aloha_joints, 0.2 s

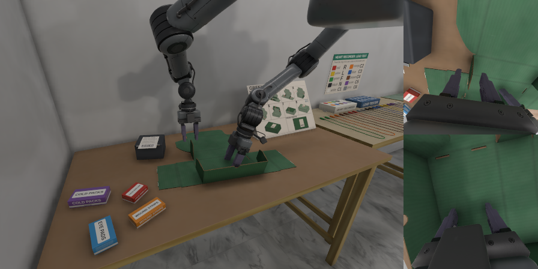R joints 38 4 -100 75 -31 -41 68, 286 141 22, 15 32 -93, 91 -42 0, 66. L joints 60 26 -92 64 -72 -15 -77, 468 217 90, -14 6 -99, -41 -91 0, 44. Torso joints 618. Base. Camera -184 661 461, 72 -56 -41, -62 -78 -1
[1.043, 0.451, -1.608, 1.116, -1.263, -0.268, -1.347, 0.46, 0.661, 0.062, -1.750, 1.305, -0.535, -0.723, 1.186, 0.70, 0.618, 0.000, 0.000, 0.000]

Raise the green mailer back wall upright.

[1.011, 0.398, -1.633, 0.995, -1.204, -0.249, -1.413, 0.46, 0.656, 0.061, -1.764, 1.288, -0.512, -0.707, 1.168, 0.70, 0.618, 0.000, 0.000, 0.000]
